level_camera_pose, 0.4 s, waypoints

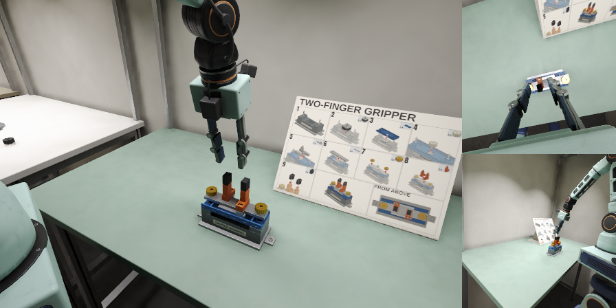R 2 261 481, 12 97 23, 89 0 -45, 44. Base. Camera 460, 1 47 88, 100 -1 0
R501565370512597523589500455044 B500500500

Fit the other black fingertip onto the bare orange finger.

R510554379512597523589500455060 B501500500
